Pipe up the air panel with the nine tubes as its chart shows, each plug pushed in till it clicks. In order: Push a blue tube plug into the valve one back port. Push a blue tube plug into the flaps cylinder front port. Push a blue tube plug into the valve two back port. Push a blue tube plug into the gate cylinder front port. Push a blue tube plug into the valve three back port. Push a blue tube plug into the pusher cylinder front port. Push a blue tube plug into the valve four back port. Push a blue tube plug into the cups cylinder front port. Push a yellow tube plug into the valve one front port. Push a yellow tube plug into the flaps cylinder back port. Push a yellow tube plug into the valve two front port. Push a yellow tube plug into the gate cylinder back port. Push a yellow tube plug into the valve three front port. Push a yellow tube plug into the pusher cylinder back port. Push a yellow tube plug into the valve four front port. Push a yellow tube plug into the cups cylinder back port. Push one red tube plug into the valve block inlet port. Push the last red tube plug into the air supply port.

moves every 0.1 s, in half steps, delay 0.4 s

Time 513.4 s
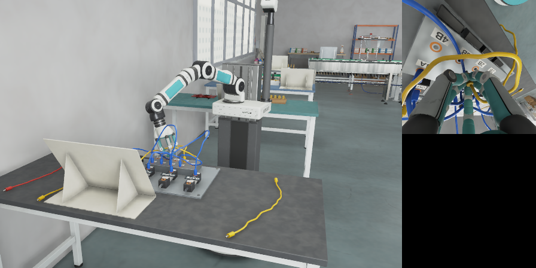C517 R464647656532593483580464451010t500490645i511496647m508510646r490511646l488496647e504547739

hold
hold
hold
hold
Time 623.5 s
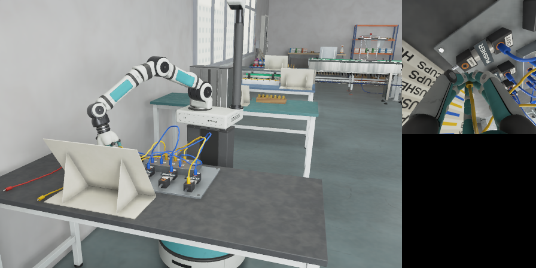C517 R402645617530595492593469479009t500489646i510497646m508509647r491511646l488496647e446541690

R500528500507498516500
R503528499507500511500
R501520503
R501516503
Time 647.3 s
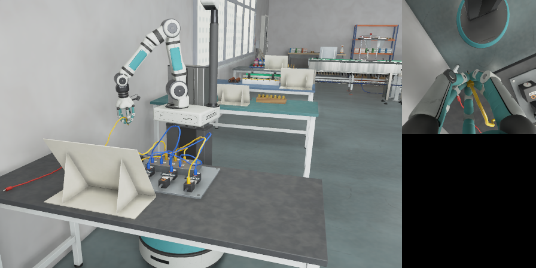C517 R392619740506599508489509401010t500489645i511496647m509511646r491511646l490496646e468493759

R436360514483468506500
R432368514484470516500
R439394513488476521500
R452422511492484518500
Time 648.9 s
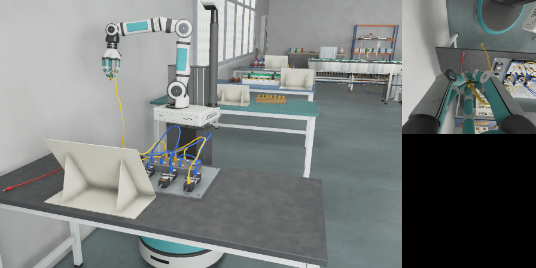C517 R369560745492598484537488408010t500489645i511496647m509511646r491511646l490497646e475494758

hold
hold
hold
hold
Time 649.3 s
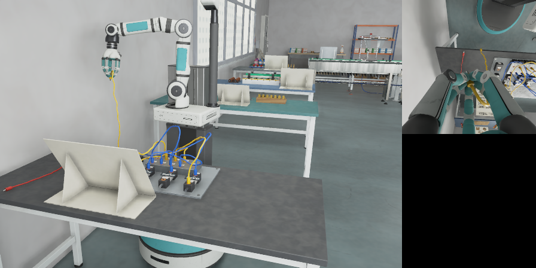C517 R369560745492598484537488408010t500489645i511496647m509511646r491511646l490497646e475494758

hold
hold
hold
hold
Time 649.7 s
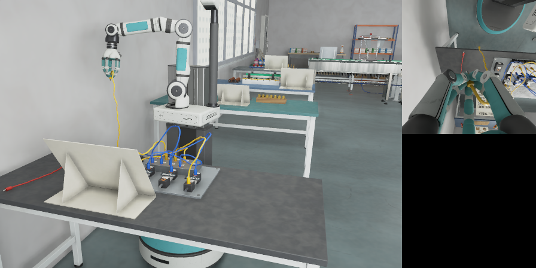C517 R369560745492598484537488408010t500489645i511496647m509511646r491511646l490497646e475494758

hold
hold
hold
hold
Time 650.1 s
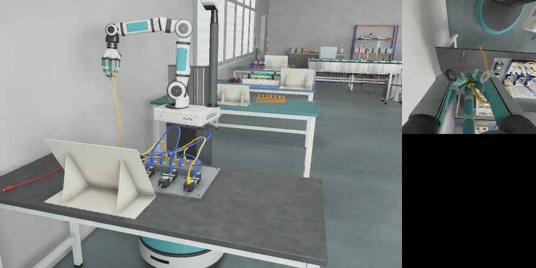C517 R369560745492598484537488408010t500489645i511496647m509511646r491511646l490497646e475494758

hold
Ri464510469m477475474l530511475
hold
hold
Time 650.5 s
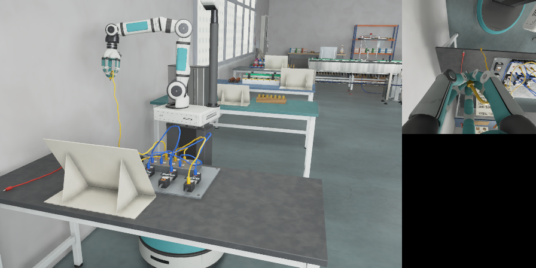C517 R369560745492598484537488408010t500489645i511496647m509511646r491511646l490497646e475494758

hold
hold
hold
hold
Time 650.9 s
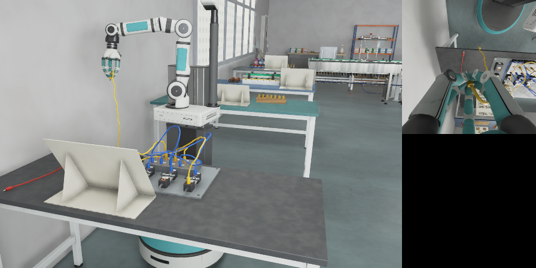C517 R369560745492598484537488408010t500489645i511496647m509511646r491511646l490497646e475494758

hold
hold
hold
hold
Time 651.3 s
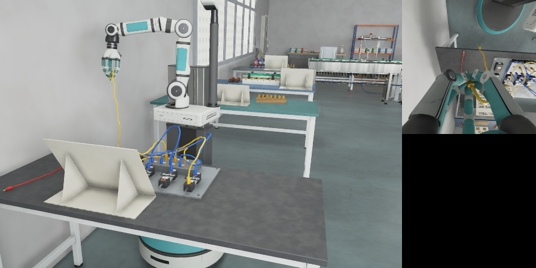C517 R369560745492598484537488408010t500489645i511496647m509511646r491511646l490497646e475494758

hold
B499503500
B497508500
B494515500
B491521500
B488527501
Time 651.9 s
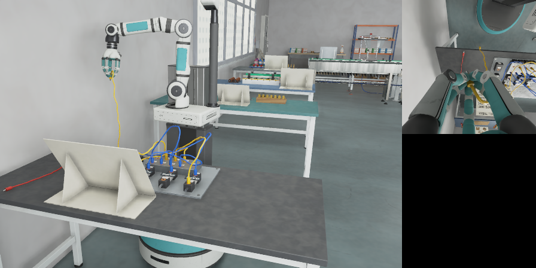C517 R369560745493598484537488408010t500489645i511496647m509511646r491511646l490497646e476494758

B486533501
Rl529511476 B485538501
B483543501
B481546501
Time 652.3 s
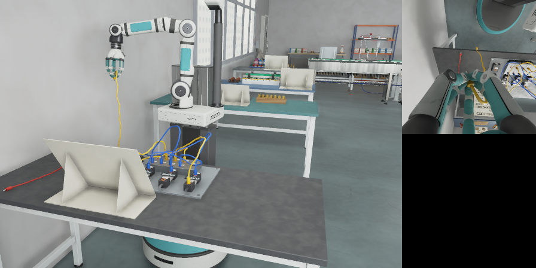C517 R379560744493598484537488408010t500489645i511496647m509511646r491511646l490497646e485494758

B479549501
B479551501
B478553501
B478553501
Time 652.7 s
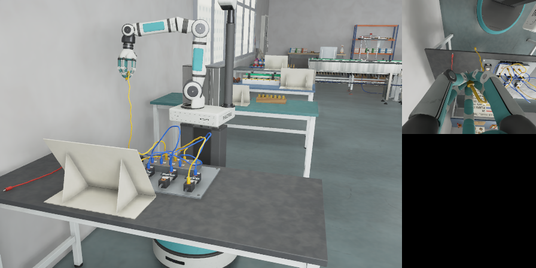C517 R399560742493598484537488408010t500489645i511496647m509511646r491511646l489497646e505494756

B478552501
B479551501
B480549500
B481546500
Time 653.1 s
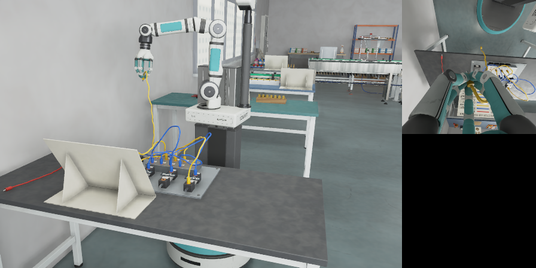C517 R421560741493598484538488408010t500489645i511496647m509511646r491511646l489497646e524494755

B482542501
B484538501
B487533501
B489527501
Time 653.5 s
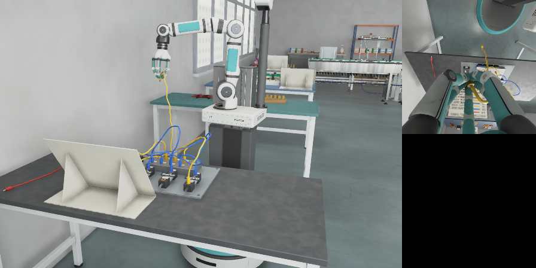C517 R448560739492598484538488408010t500489645i511496647m509511646r491511646l489497646e554494753

B491521500
B494515500
B497508500
Ri464511468m477474473l529511477
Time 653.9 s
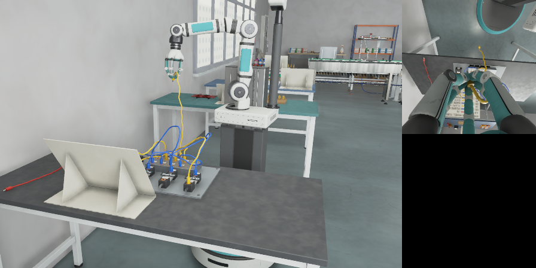C517 R464560737492598484538488408010t500489645i511496647m509511646r491511646l489497646e570494752

hold
hold
hold
hold
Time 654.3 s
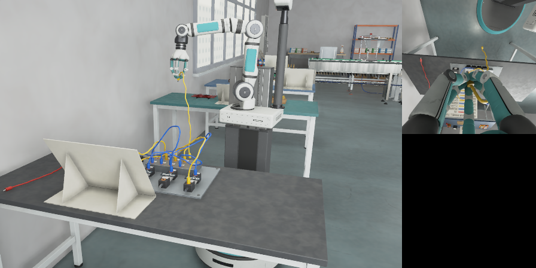C517 R469560737493598484538488408010t500489645i511496647m509511646r491511646l489497646e574494751

hold
R497524501499478495500
R494554499497456489500
R486594492491438483500
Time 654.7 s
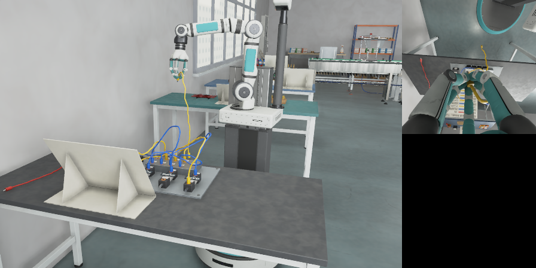C517 R468560737493598484538488408010t500489645i511496647m509511646r491511646l489497647e574494752

R480624483487428479500
R474632473487440474500
R470626464488458472500
R467626458491474476500
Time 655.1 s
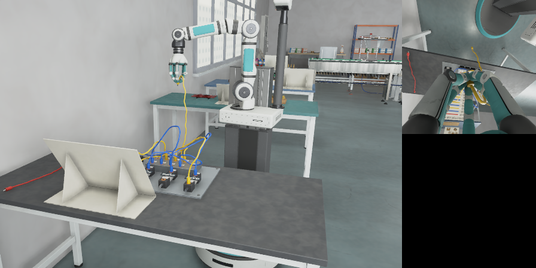C517 R468571736505598481562482424010t500489645i511496647m509511646r491511646l489497647e564493751

R462634450494488483500
R461636440499496490500
R462632434
R464612423
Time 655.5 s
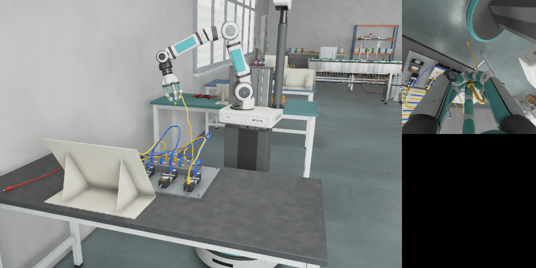C517 R462600729532592478579461452010t500489645i511496647m509511646r491511646l489497647e533499749

R467586406
R471556395
R477528389
R479512388
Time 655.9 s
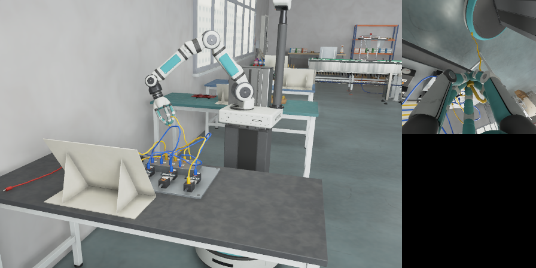C517 R453629714538590479577457454010t500489645i511496647m509511646r491511646l489497647e510512742

R480506391
R482506399
R488512410
R493518424
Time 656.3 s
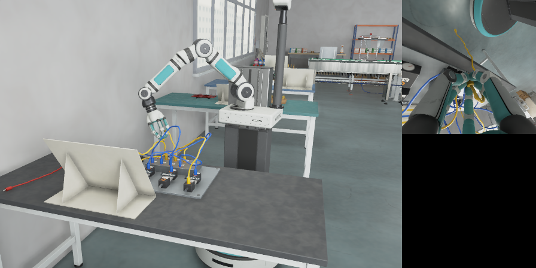C517 R447638690538590479578457454010t500489645i511496647m509511646r491511646l489497647e502522730

R497522438i467511471m480473474r521472473l532510472
R500516461
R502504485
hold
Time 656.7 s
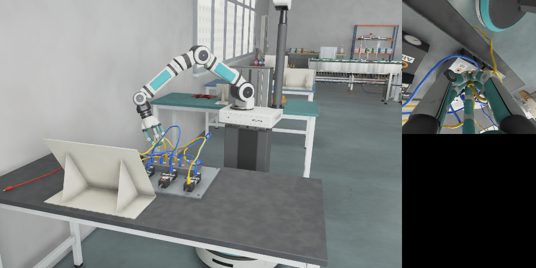C517 R444642670537591479578458453010t500489645i511496647m509511646r491511646l489497647e498530720

R501496503
hold
hold
hold
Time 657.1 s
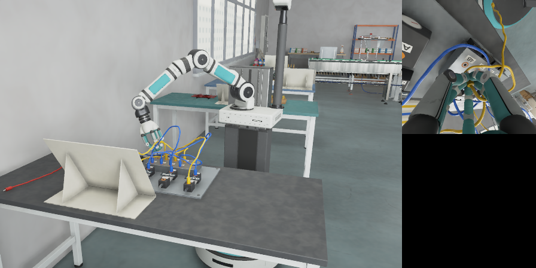C517 R443644665537591479578458453010t500489645i511496647m510511646r491511646l490496646e497533717

hold
hold
hold
hold
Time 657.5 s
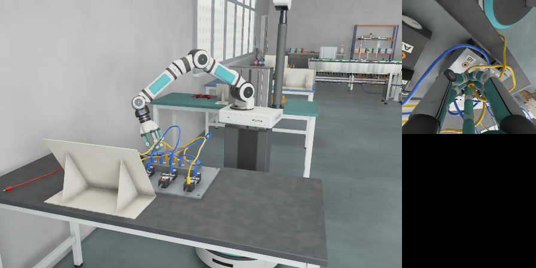C517 R443644665537591479578458453010t500489645i511496647m510511646r491511646l490496646e497533717

hold
hold
hold
hold
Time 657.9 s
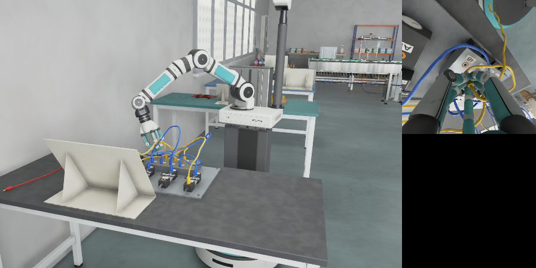C517 R443644665537591479578458453010t500489645i511496647m510511646r491511646l490496646e497533718

hold
hold
hold
hold
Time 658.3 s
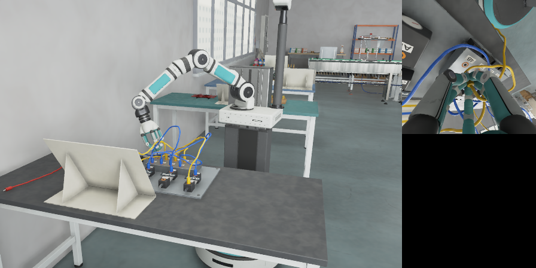C517 R443644665537591479578458453010t500489645i511496647m510511646r491511646l490496646e497533718

hold
hold
hold
hold
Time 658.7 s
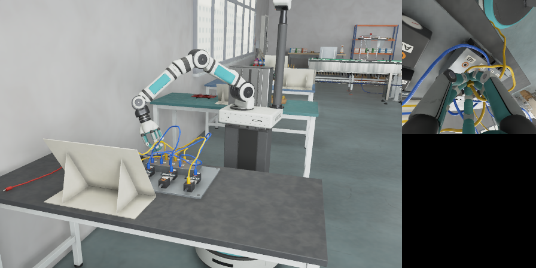C517 R443644665537591479578458453010t500489645i511496647m510511646r491511646l490496646e497533718

hold
hold
hold
hold
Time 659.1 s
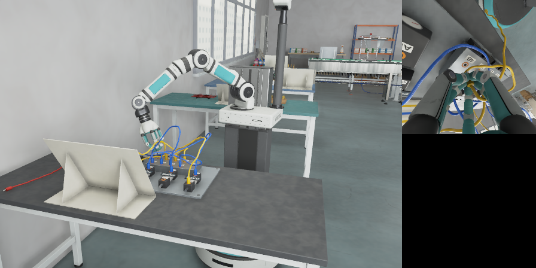C517 R443644665537591479578458453010t500489645i511496647m510511646r491511646l490496646e497533718

hold
hold
hold
hold
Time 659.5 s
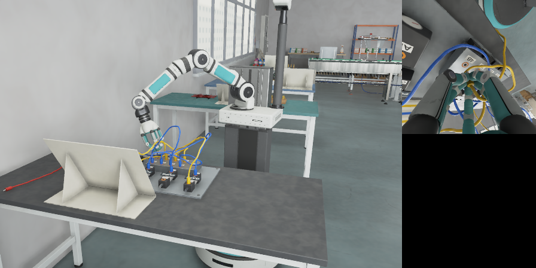C517 R443644665537591479578458453010t500489645i511496647m510511646r491511646l490496646e497533718

hold
hold
hold
hold
